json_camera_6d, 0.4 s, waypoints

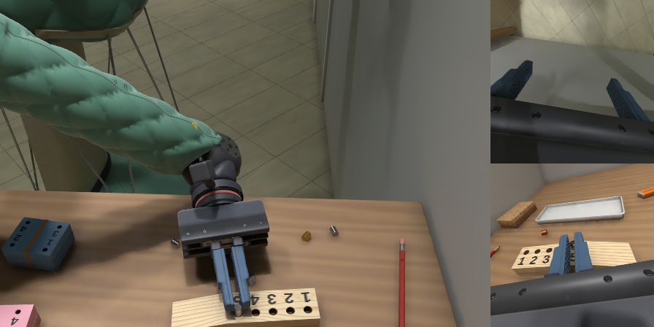R -11 159 625, 19 78 -60, -98 13 -13, 8. L 103 -515 1015, 1 77 64, 15 -64 76, 110. Camera 564, -1 -77 -64
{"right": {"position": [-0.011, 0.159, 0.625], "rotation": [0.025, -0.616, -0.787, -0.982, 0.133, -0.134], "gripper": 0.008}, "left": {"position": [0.103, -0.515, 1.015], "rotation": [-0.988, -0.090, 0.124, 0.153, -0.635, 0.757], "gripper": 0.110}}

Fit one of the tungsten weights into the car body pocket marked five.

{"right": {"position": [-0.011, 0.162, 0.628], "rotation": [0.025, -0.614, -0.789, -0.982, 0.133, -0.135], "gripper": 0.000}, "left": {"position": [0.103, -0.515, 1.015], "rotation": [-0.988, -0.089, 0.125, 0.153, -0.634, 0.758], "gripper": 0.110}}
